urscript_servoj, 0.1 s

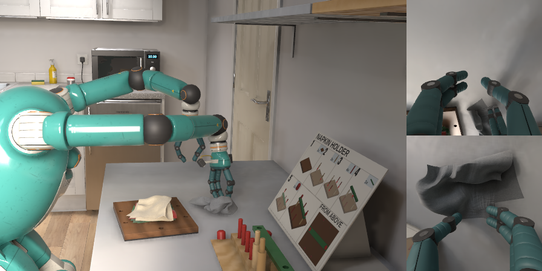R joints 117 39 -84 62 85 -90 -61, 652 -131 31, 8 -21 -97, -33 92 -23, 43, tips 0 -31 145, 12 30 147, -12 30 147. L joints 131 48 -92 82 -72 83 58, 566 67 109, 0 1 -100, 100 -3 0, 24, tips 0 21 145, 12 -20 146, -12 -20 146. Torso joints 358. Base. Camera 305 -1546 559, 19 96 -22, 98 -18 3
servoj([2.0387, 0.6839, -1.4622, 1.0864, 1.4792, -1.5639, -1.0629]) # right
rq_move(168) # right
set_thumb([0.000, -0.031, 0.145]) # right
set_index([0.012, 0.030, 0.147]) # right
set_middle([-0.012, 0.030, 0.147]) # right
servoj([2.2851, 0.8318, -1.6130, 1.4373, -1.2563, 1.4489, 1.0185]) # left
rq_move(207) # left
set_thumb([0.000, 0.021, 0.145]) # left
set_index([0.012, -0.020, 0.146]) # left
set_middle([-0.012, -0.020, 0.146]) # left
set_torso([0.358])
set_base([0.000, 0.000, 0.0000])

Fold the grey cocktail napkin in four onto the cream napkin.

servoj([2.0305, 0.6811, -1.4629, 1.0847, 1.4748, -1.5567, -1.0635]) # right
rq_move(167) # right
set_thumb([0.000, -0.030, 0.146]) # right
set_middle([-0.012, 0.029, 0.147]) # right
rq_move(208) # left
set_thumb([0.000, 0.021, 0.146]) # left
set_index([0.012, -0.020, 0.147]) # left
set_middle([-0.012, -0.020, 0.147]) # left
